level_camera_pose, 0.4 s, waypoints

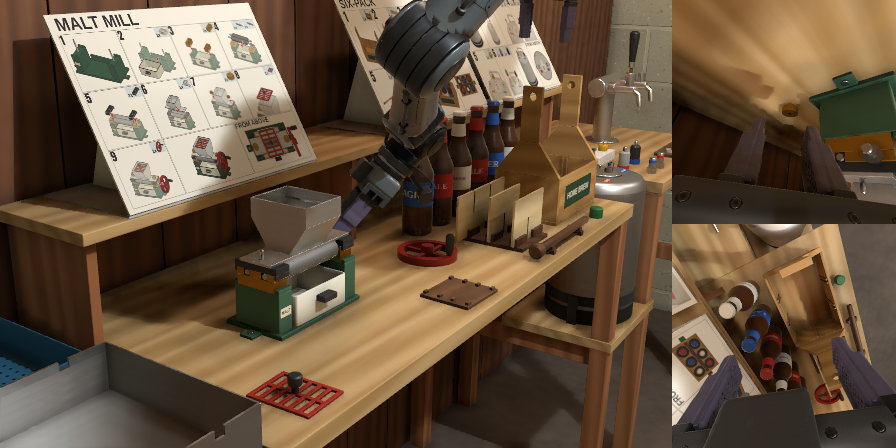R 450 159 1846, -3 100 0, 65 2 -76, 94. L 7 438 1374, -65 76 -7, 11 0 -99, 38. Base. Camera 1332, 0 30 95, 100 0 0
R612540711497600500565502424094 L502610594435576493511500401038 B500500500

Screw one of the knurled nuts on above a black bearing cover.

L485622590428562468540500408038
